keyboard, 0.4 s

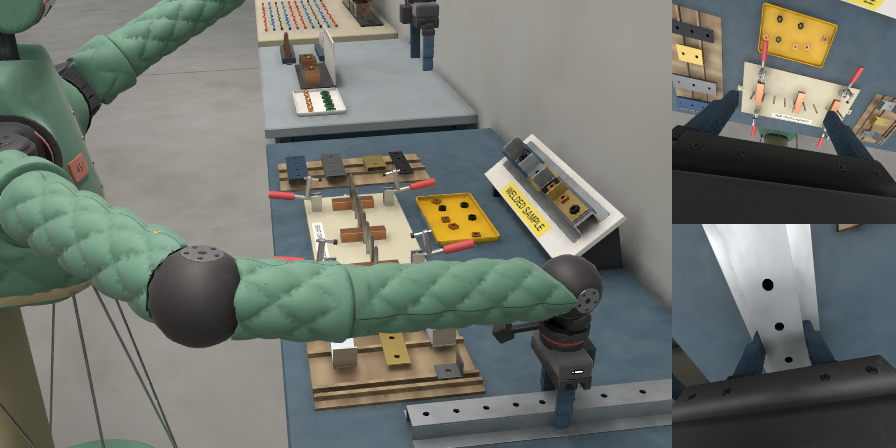R 298 730 871, 0 100 0, -11 0 99, 46. L 169 364 1577, 0 100 0, 12 0 -99, 110. Base. Camera 748, -2 43 90, 100 4 0

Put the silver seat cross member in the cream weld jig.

R> r66 e5 x10 L> a6 f18 w20 e6 x5
